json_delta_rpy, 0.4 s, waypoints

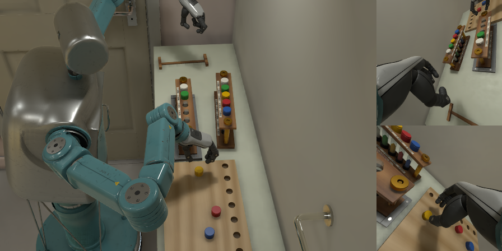R 471 -159 91, 0 1 -100, 100 0 0, 37, tips 15 21 124, 21 73 125, 4 73 125. L 498 354 211, 0 0 -100, -76 65 0, 19, tips 17 -23 106, 17 -71 107, 6 -43 75. Base. Camera 367 -965 1066, 6 70 -72, 100 -8 0

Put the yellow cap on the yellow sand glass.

{"right": {"position": {"x": 1.1, "y": -4.5, "z": -36.5}, "rotation": {"roll": -0.6, "pitch": 0.1, "yaw": 0.0}, "thumb": {"thumb_x": 0.3, "thumb_y": 0.2, "thumb_z": 0.1}, "index": {"index_x": 0.0, "index_y": 0.1, "index_z": 0.0}, "middle": {"middle_x": 0.0, "middle_y": 0.1, "middle_z": 0.0}}, "left": {"position": {"x": 0.3, "y": 0.1, "z": -0.1}, "grip": 0.18, "thumb": {"thumb_x": 0.6, "thumb_y": -0.1, "thumb_z": 0.1}, "index": {"index_x": 0.0, "index_y": -0.1, "index_z": 0.0}, "middle": {"middle_x": 0.0, "middle_y": 0.0, "middle_z": 0.1}}, "base": {"forward": 0.0, "left": 0.1, "turn_left": 0.0}}
